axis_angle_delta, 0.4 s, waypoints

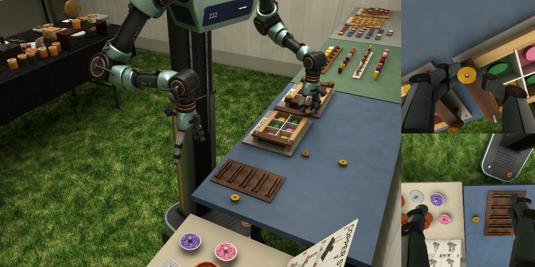R 269 -309 192, 0 0 -100, -38 92 0, 126, tips 0 -75 146, 12 74 147, -12 74 147. L 258 351 73, 0 0 -100, -17 -99 0, 19, tips 0 19 145, 12 -18 146, -12 -18 146. Base. Camera 1067 -865 881, -67 51 -55, 62 78 -4

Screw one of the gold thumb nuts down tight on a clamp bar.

right position: 0.0 0.0 0.0; middle: 0.0 0.0 0.0
left position: -0.1 0.1 0.0; rotation: -0.01 0.00 -1.00 53.7; gripper: 0.5; thumb: 0.0 -1.1 -0.4; index: 0.0 0.8 -0.2; middle: 0.0 0.7 -0.2
base: 0.0 0.0 0.0
